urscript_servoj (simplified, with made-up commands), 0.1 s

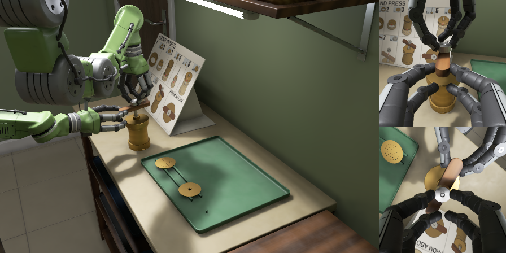R joints -29 8 50 50 127 139 52, 508 41 174, 0 0 -100, -24 97 0, 19, tips 19 -18 146, 18 18 146, -18 10 143, -18 -9 144. L joints -41 -26 -9 114 85 34 -6, 439 49 131, 96 -19 -20, -20 -98 0, 15, tips 18 15 147, 18 -16 147, -18 -14 147, -18 14 147. Torso joints 759. Base. Camera -255 -856 683, 66 58 -47, 65 -76 -3
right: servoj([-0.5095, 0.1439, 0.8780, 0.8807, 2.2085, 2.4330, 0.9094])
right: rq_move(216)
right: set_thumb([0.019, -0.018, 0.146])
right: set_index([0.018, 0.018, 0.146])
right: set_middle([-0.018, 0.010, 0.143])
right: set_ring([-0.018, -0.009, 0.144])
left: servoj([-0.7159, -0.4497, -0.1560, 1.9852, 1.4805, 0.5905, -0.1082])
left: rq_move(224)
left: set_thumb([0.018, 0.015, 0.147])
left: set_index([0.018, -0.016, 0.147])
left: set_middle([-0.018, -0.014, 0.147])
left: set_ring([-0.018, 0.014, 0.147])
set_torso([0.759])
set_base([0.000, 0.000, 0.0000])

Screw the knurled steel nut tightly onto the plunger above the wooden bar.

right: servoj([-0.5009, 0.1550, 0.8268, 0.9360, 2.1835, 2.4647, 1.1733])
right: rq_move(248)
right: set_thumb([0.019, 0.005, 0.136])
right: set_index([0.018, -0.016, 0.128])
right: set_middle([-0.018, -0.014, 0.130])
right: set_ring([-0.018, 0.015, 0.129])
left: servoj([-0.7200, -0.4520, -0.1570, 1.9864, 1.4736, 0.5973, -0.1030])
left: rq_move(254)
left: set_thumb([0.018, -0.013, 0.131])
left: set_index([0.018, 0.020, 0.126])
set_base([0.000, 0.000, -0.0001])
